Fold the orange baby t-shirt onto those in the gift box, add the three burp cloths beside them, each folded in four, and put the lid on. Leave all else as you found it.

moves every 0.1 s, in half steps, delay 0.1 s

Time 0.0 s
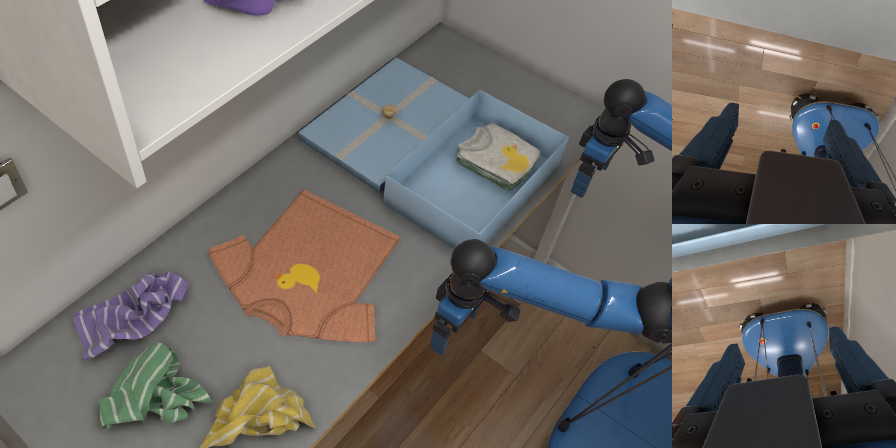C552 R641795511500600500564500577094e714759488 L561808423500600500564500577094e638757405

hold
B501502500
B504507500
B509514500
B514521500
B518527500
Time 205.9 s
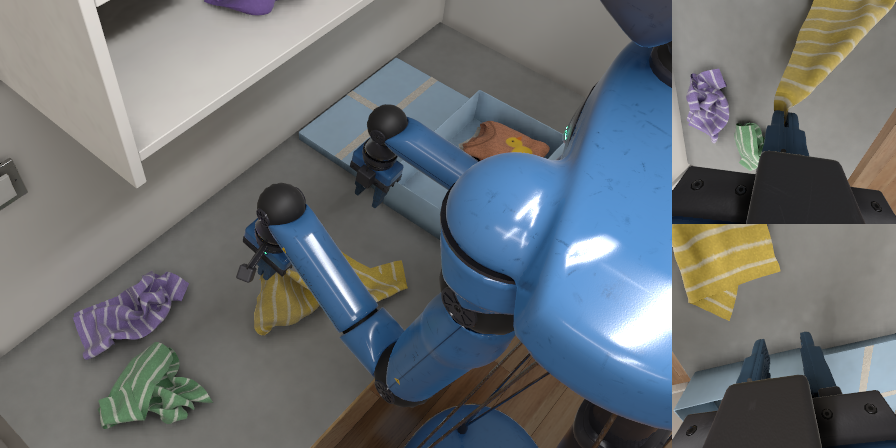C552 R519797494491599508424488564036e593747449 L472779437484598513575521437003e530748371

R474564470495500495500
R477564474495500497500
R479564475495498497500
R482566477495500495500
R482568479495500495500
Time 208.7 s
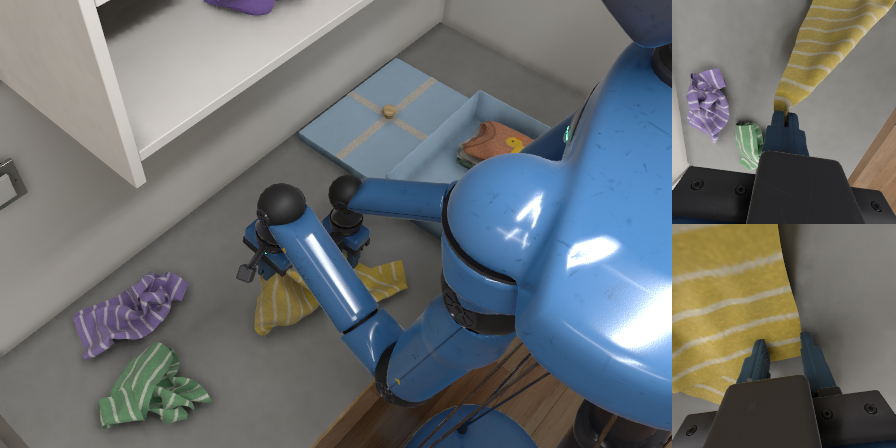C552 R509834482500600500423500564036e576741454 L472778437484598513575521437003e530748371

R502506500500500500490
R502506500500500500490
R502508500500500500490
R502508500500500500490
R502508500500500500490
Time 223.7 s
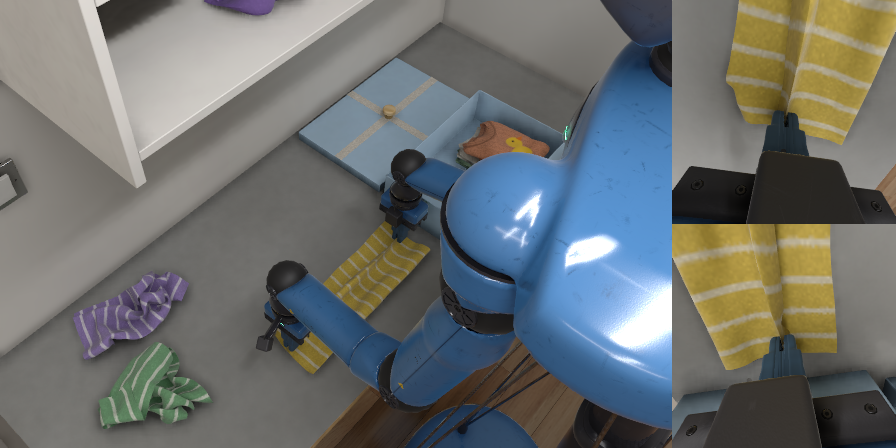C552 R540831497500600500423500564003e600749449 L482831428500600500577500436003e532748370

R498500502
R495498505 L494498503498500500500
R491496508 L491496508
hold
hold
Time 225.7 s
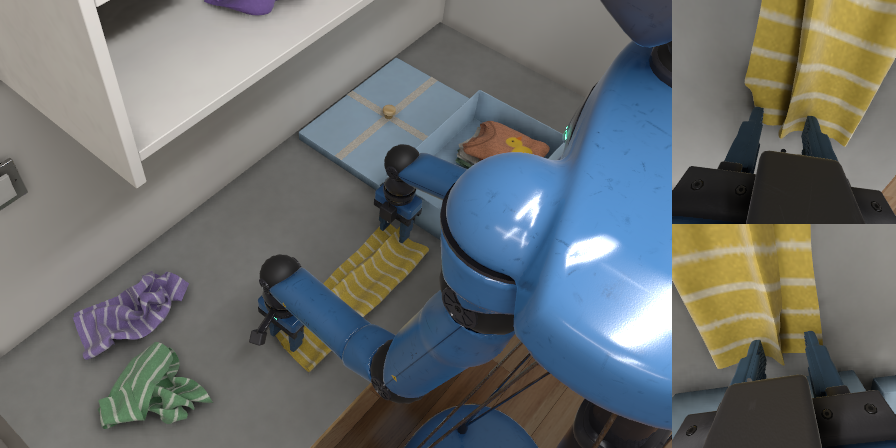C552 R537830500500600500423500564044e596748451 L479830431500600500577500436044e529747373

hold
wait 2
R498490500 L498490500498500502500
R498480500 L496480501
R498472500 L498470500
R500466500 L500464500
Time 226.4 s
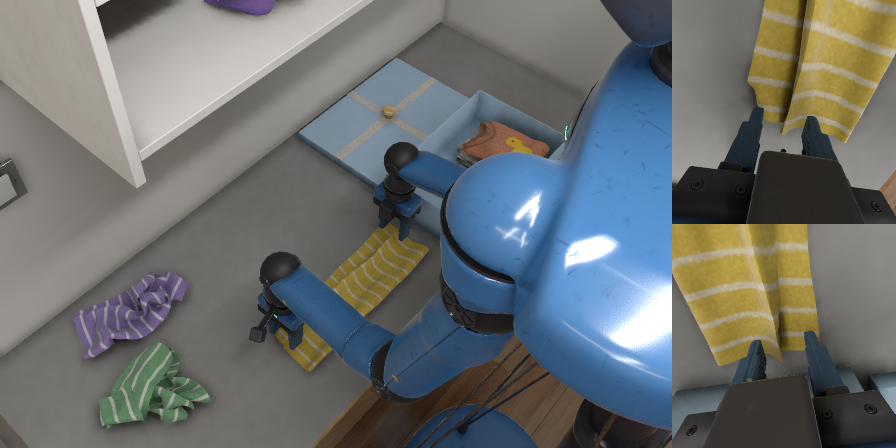C552 R537827500500600500423500564044e597748451 L479827431499600500577500436044e530747372

R502462500 L500462500
R502462500 L502462500
R500468500 L502468500
R500476500 L500476500
R500486500 L500488500
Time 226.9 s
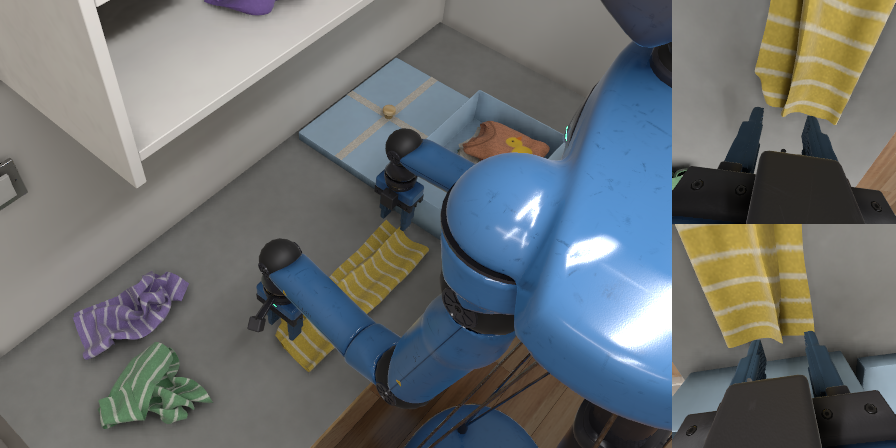C552 R537818500500600500423500564044e599748450 L479818431499600500577500436044e531748371

L500496500
hold
hold
R497500492502506500500 L500500500500502500500
R493500485502514500500 L498498502500506500500
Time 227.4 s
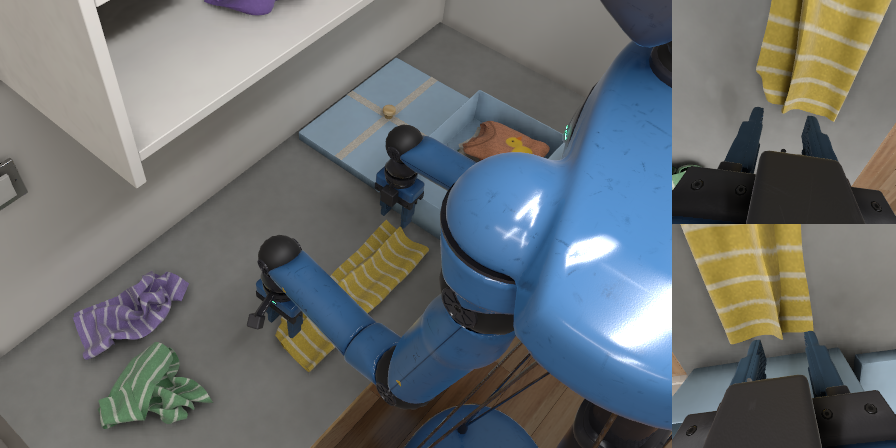C552 R537817500500600500424500565044e598748450 L479817431499600500576500436044e531748371

R492500479500520502500 L498498502500510500500
R491500473500524502500 L498498502500510498500
R490500467500526500500 L499498504500512498500
R488500466500530500500 L499498506500514500500
R488500466500532500500 L499498506502516500500
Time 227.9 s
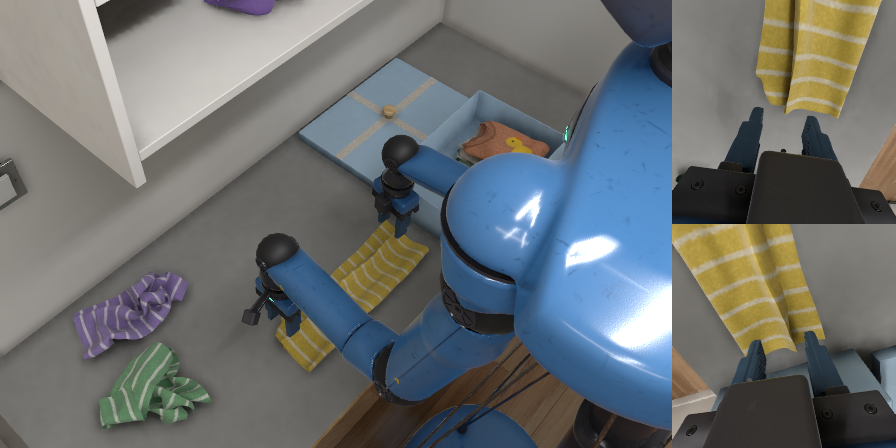C552 R534817493500600501439499580044e600749447 L479816432500600499570499428044e530748372

R488500466498530500500 L497496507502516500500
R490500465498530500500 L497496507500516500500
R490500467500530500500 L499498508500516500500
R490500467500530500500 L499498506500516500500
R490500467500530502500 L499498506500516500500
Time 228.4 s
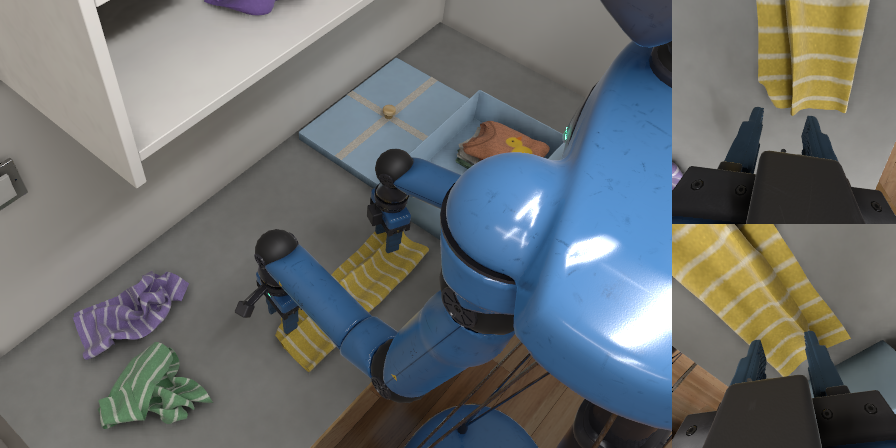C552 R531817483500600501465500594044e601749445 L478816434500600500558500418044e529747373

R490500467500528502500 L499498506500516500500
R492502467500528500500 L499498506500516500500
R492502469500530500500 L499498506500516500500
R492502469498530500500 L499498508500516500500
R492502467498528500500 L499498508500518500500
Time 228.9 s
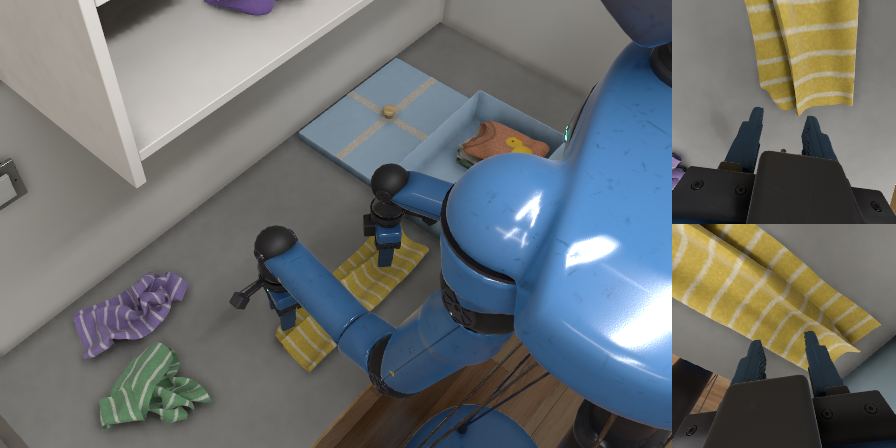C552 R529817474500600501493499600044e602749443 L478815435500600500544500410044e528747374

R494502467500530500500 L499498508500518500500
R493504465500534500500 L499498506500516500500
R495506464500536500500 L499498506500516500500
R495508464500536502500 L499498506500518500500
R496510466500534502500 L499498508502520500500
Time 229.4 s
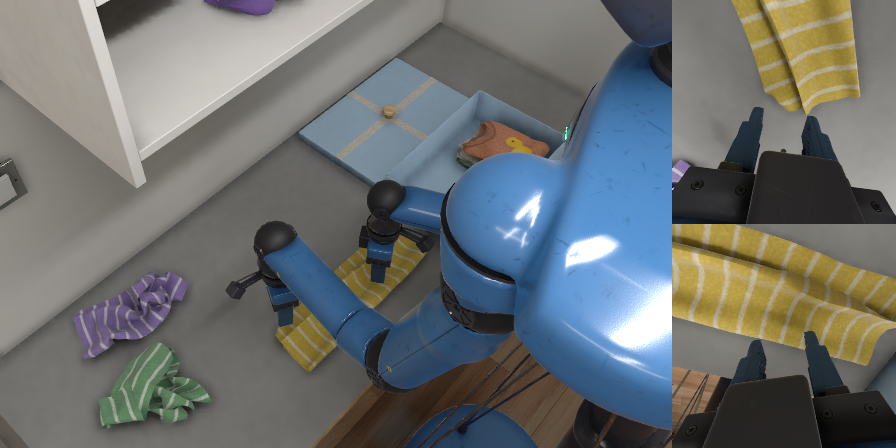C552 R527819464500600501528499596044e603750441 L477815438500600500527499404044e527746376

R496512468498534500500 L499496508502520500500
R494512469498532500500 L499498508500518500500
R495514472500530500500 L499498508500520500500
R496516476500526500500 L499498508500522500500
R494518481500520500500 L499500508500522500500
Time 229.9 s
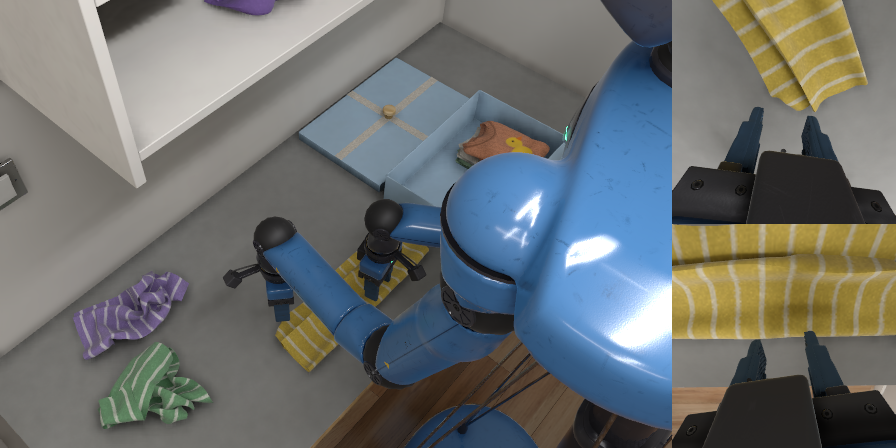C552 R526823456500600501555499584044e603750440 L477814440500600500508500400044e526745378

R495522485500516500500 L500500510500522500500
R496528491500512502500 L500498510500524500500
R497534492498510502500 L499498508500524500500
R497532494498506500500 L499500506500520500500
R499524496500502500500 L501500506500516500500
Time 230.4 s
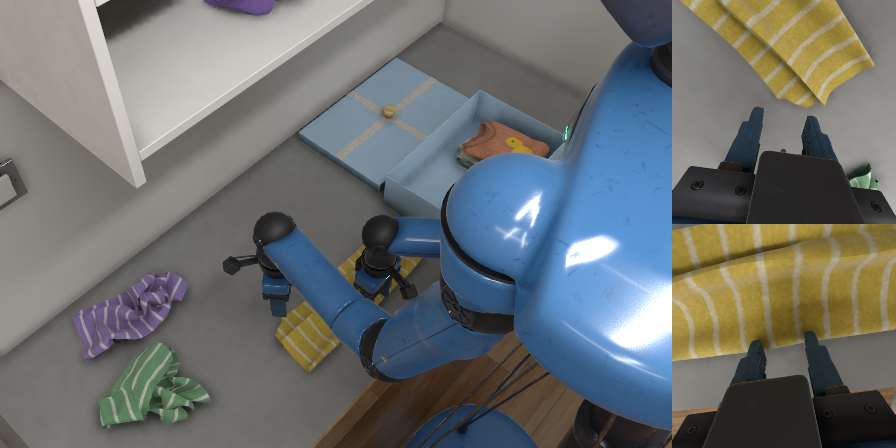C552 R524831453500600500564500577044e600749440 L477815442500600500487500401044e525745380

R500512498
R500504500
hold
hold
hold
R500502500
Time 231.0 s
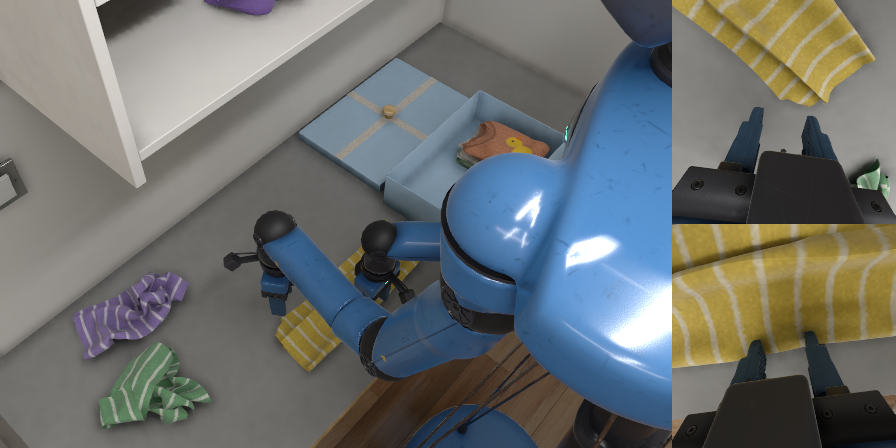C552 R525833453500600501564500577044e600749440 L477815443500600500483500401044e525745380

R500504500
R500504500
R500504500
R500504500
R500506500
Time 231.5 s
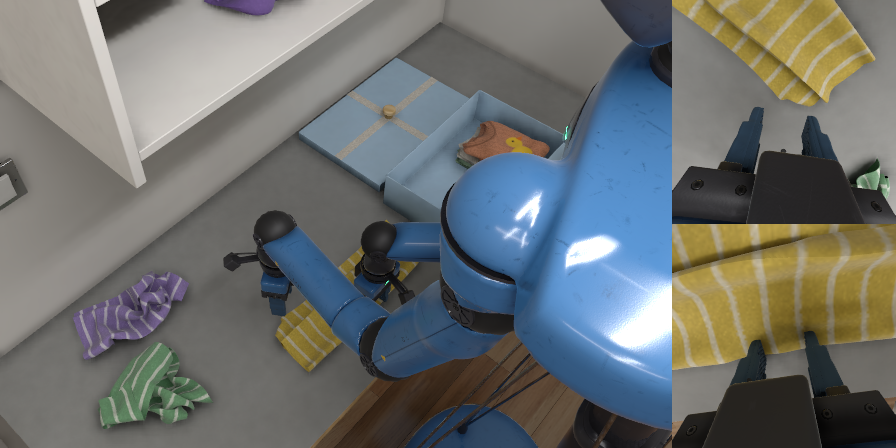C552 R524834453500600501564500577044e599749440 L477814443500600500483500401044e525745380

L498500500
hold
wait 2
R500506500500502500490
R500506500500502500490
R500504500500500498490
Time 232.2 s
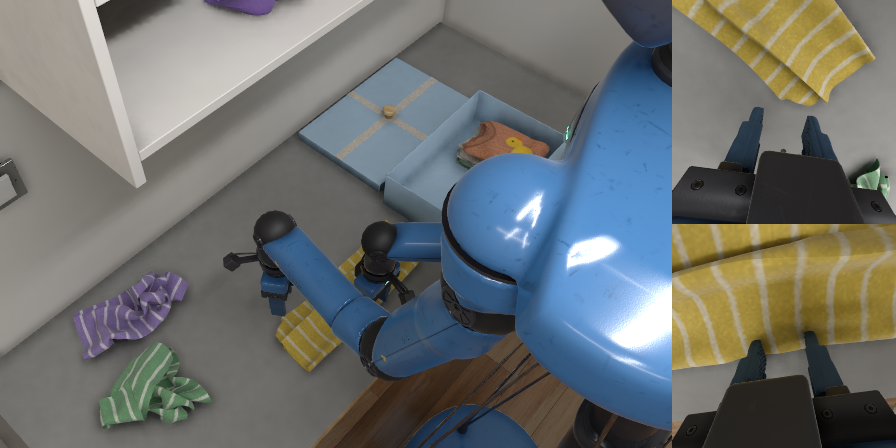C552 R524834453499600500564500577044e599749440 L477814443500600500483500401044e525745380

R502504500500500498490
R502506500500500500490
R502506500500500500490
R502506500500500500490
hold
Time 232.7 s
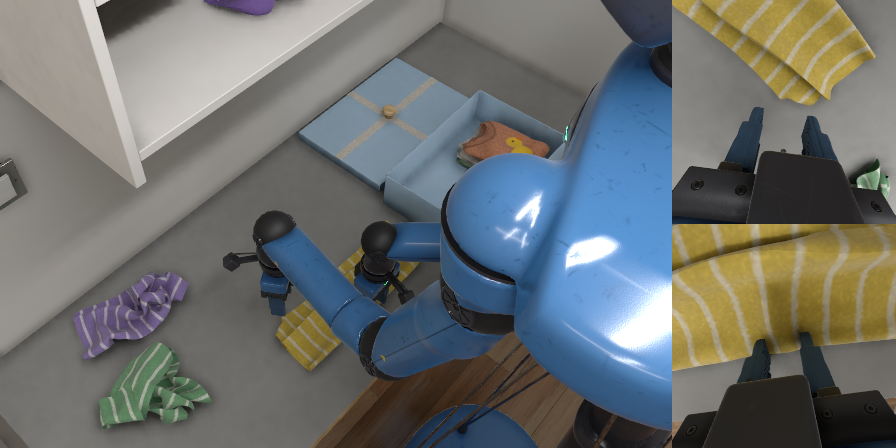C552 R524834453499600500564500577032e599749440 L477814443500600500483500401044e525745380

R502508500500500498490
R502508500500500498490
R502508500500500500490
R502506500500500500490
R502506500500500500491
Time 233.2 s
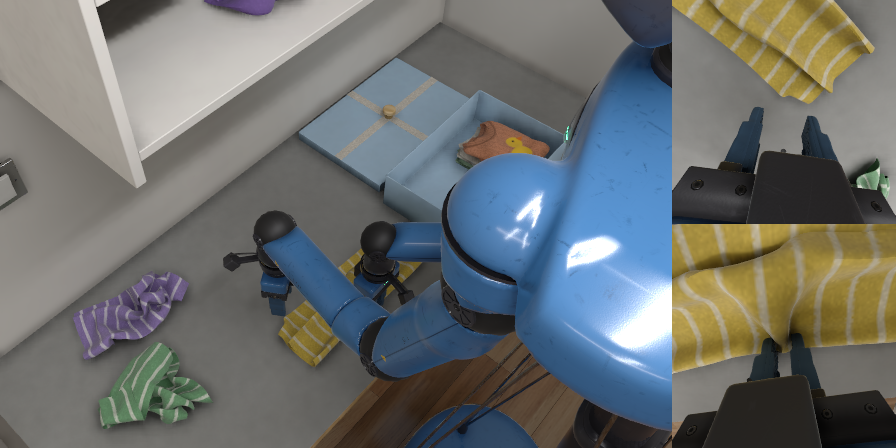C552 R524833453499600501564500577017e599749440 L477814443500600500483500401044e525745380

R502508500500500498492
R502508500500500498492
R502506500 L500500500
R502506500500500500495
R502506500500500500495
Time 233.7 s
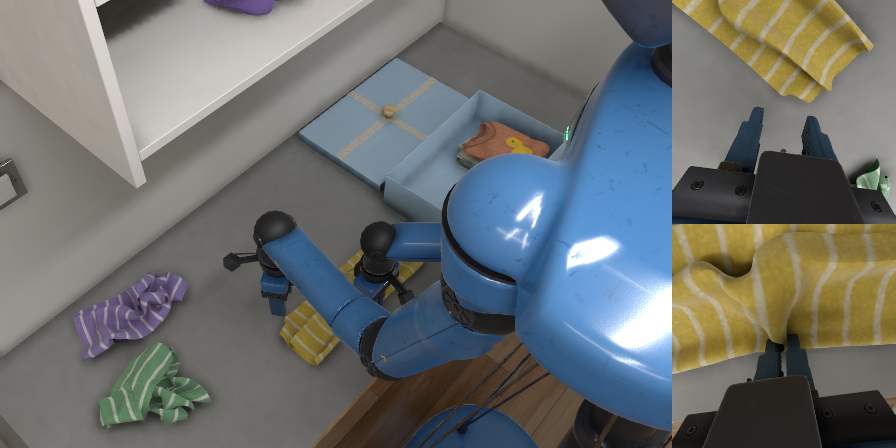C552 R524833453500600501564500577011e599749440 L477814443500600500483500401044e525745380

R502506500500502500495
R502508500
hold
R502506500
hold
hold
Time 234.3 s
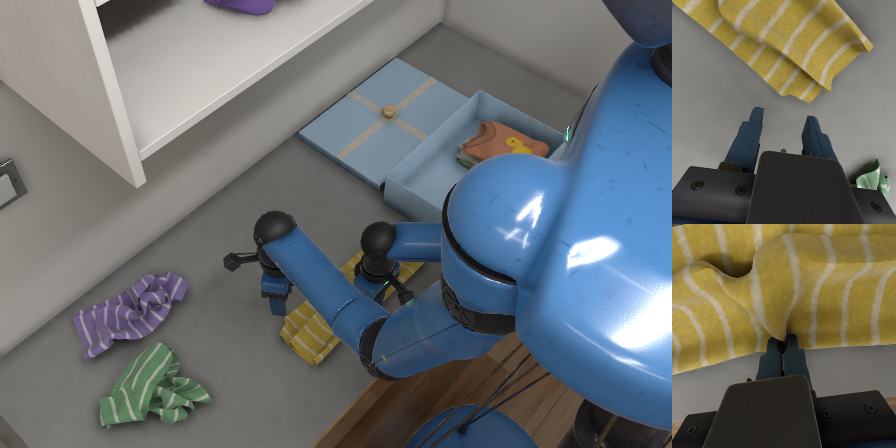C552 R524833453500600501565500576008e599749440 L477815443500600500483500401044e525745380

hold
hold
R502504500503498504500 L510500510500506500504
R502502500505498507500 L520502521500514500500
R502498500508500509500 L530504531500518502500
R502496500508500513500 L537508538500522502500
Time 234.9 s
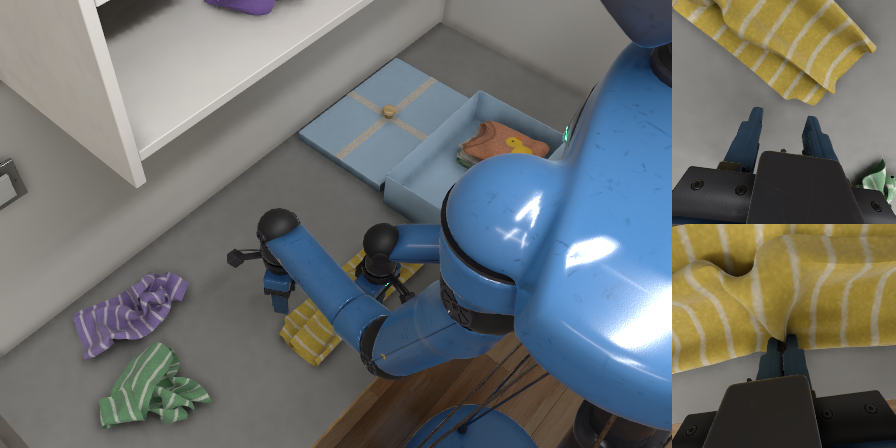C552 R524833453496600504564500577007e602750439 L480815446500600500476500403048e526744382

R502494500511500514500 L542510543500524500500
R502496500513500514490 L545512547500526500500
R502498500513500514500 L545514547500526500500
R500500500511500514500 L545518547502526500500
R500500502510500512500 L545522547502524500500
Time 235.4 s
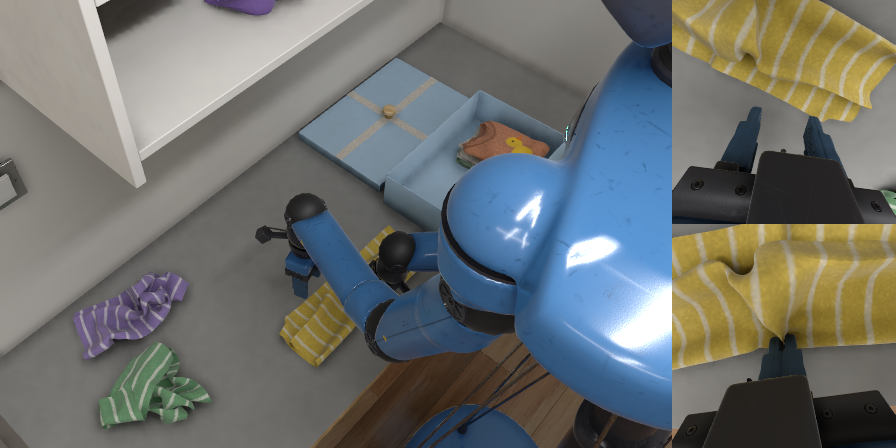C552 R525832453483598514564500577004e611750438 L492818458499600500454499411048e527742390

R500500502510500512500 L545524545500522500500
R502502500508500511500 L540526541500520500500
R502502500506500509500 L535526536500518500500
R500502500505500507500 L530522529500514498500
R500504500505498503500 L520516521502510498500
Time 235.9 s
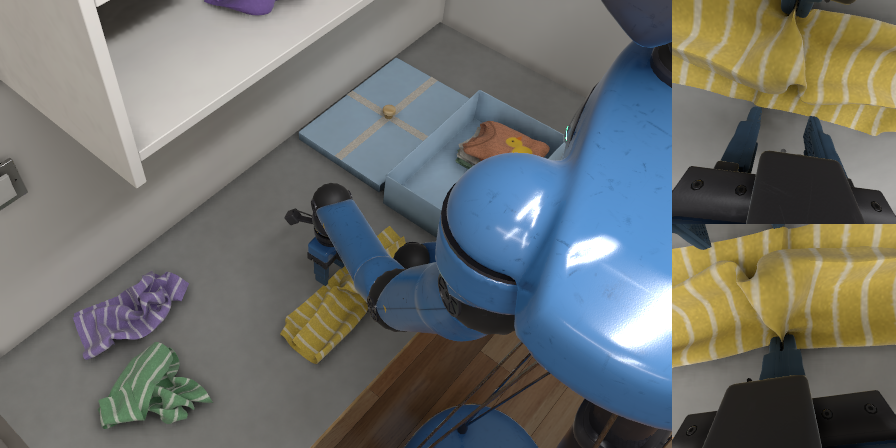C552 R525831453474594521564501577002e615750438 L502825468499600500439499421048e528738399

R500504502502500502500 L510508510502504500500
hold
L500500500
hold
hold
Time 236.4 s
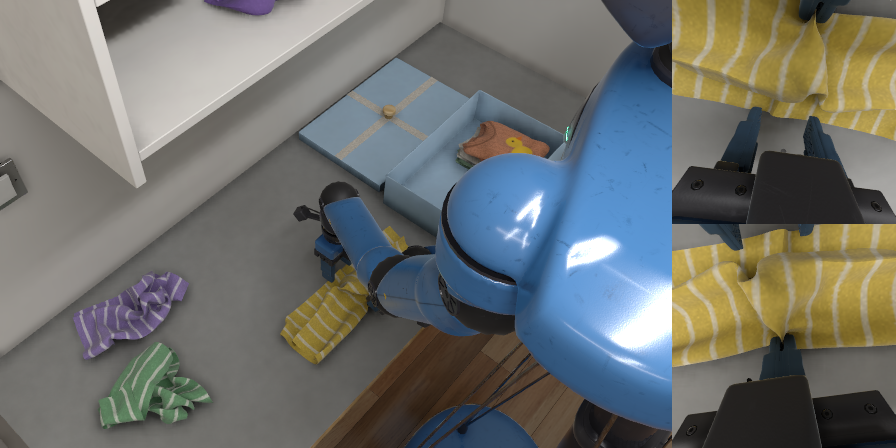C552 R525831453472593523564500577002e616750438 L505827471500600500436500424048e528735402

L500504502
L500510502
L500514502498500498500
L500514502
L500516502500500498500
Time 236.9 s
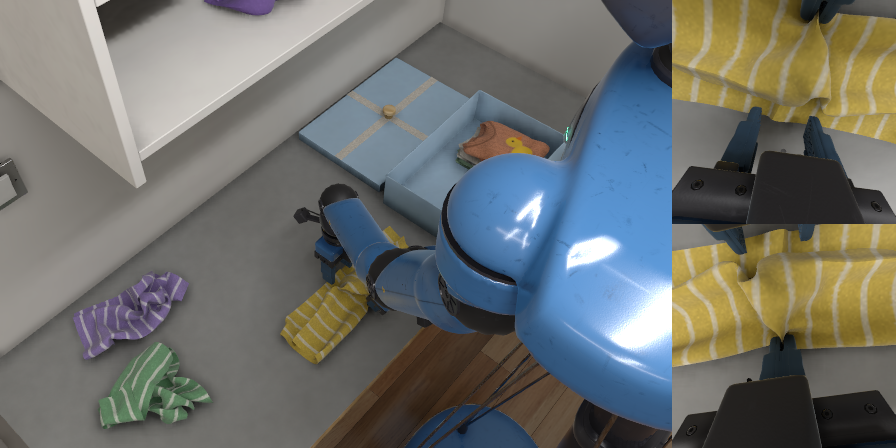C552 R525831453472593523564500577002e616750438 L505829472500600499436500424048e528734404

L500516502500500498500
L500512502498500498500
L500508500
L500506500
hold
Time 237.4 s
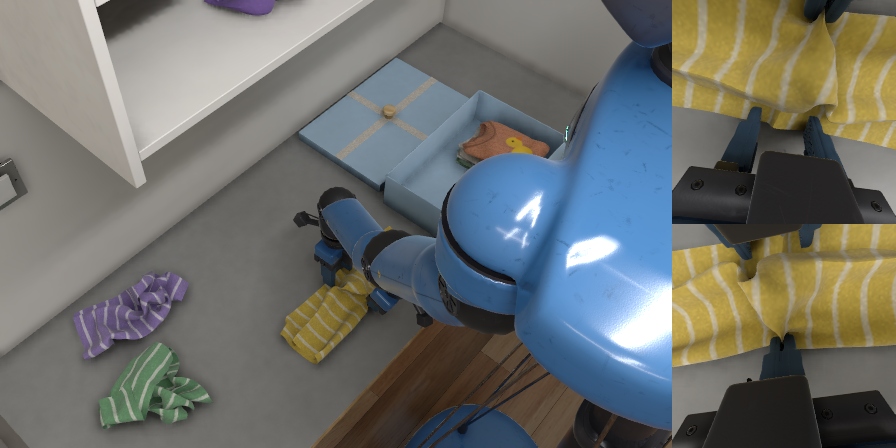C552 R525831453472593522564500577002e616750438 L506833472502600498436500424048e526730410

hold
hold
hold
L500502500
L500504500
L500504500
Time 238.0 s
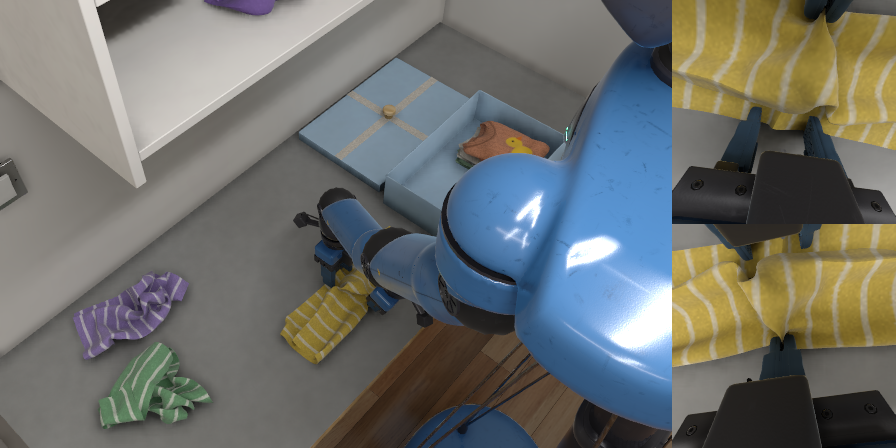C552 R525831453472593523564500577002e616750438 L506833472502600498436500424048e525729411

L500504500
L500504500
L500504500
hold
hold
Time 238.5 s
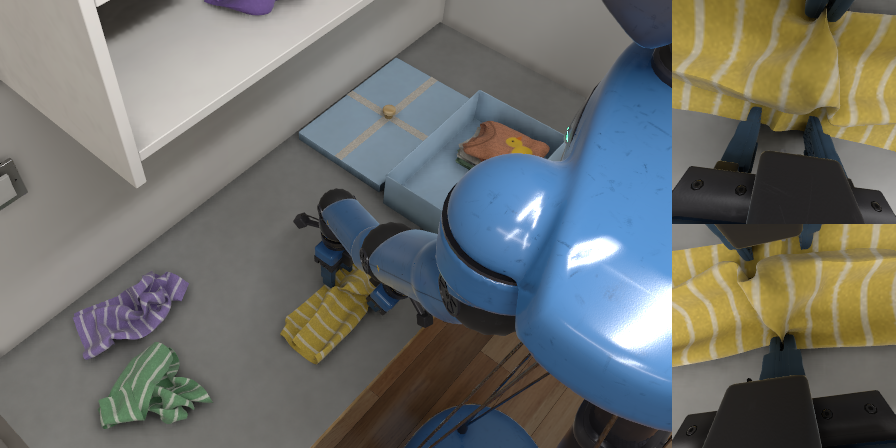C552 R525831453472593523564500577002e616750438 L506834472502600498436500424048e525728412

L500504500500500498490
L500506500500500498490
L500506500500500500490
L500504500
L500504500500500500490
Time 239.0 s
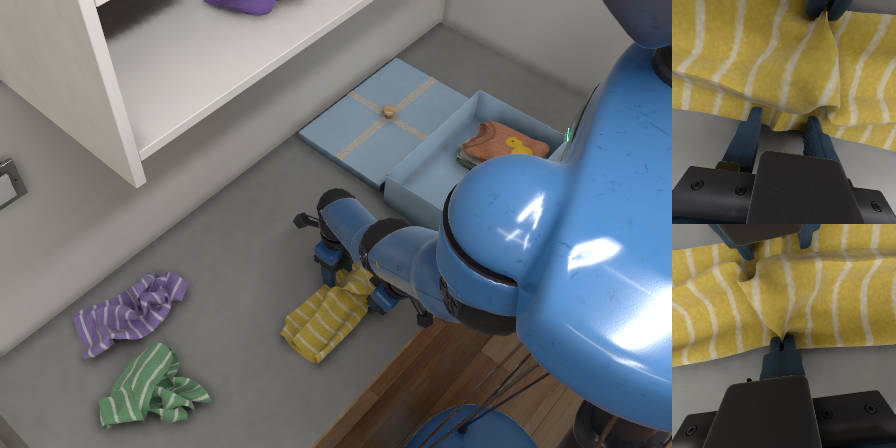C552 R525832453472593523564500577002e616750438 L506834472502600498436500424038e524727413

L500506498500500500490
L500506498500500500490
L500506498500500500490
L500506498500500500490
L500506498500500500490
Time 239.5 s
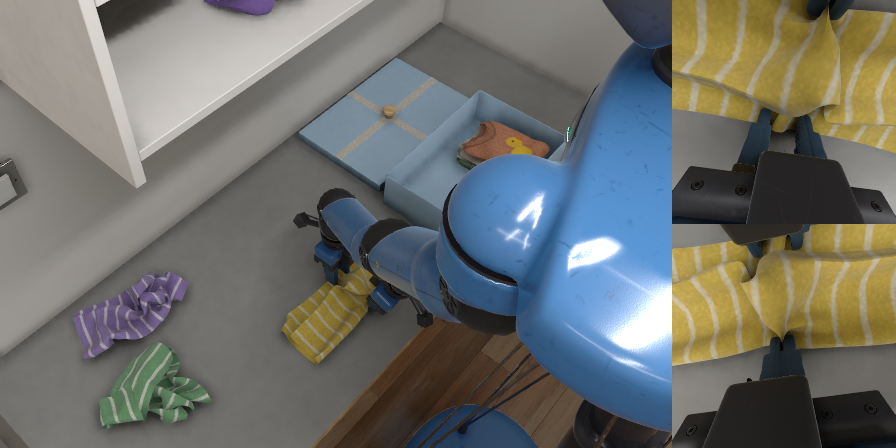C552 R525832453472593523564500577002e616750438 L505834472502600498436500424029e524727413

L500506498500500500490
L502506498500500498490
L501506496500500498490
L499506496500500500491
L499506496500500500494
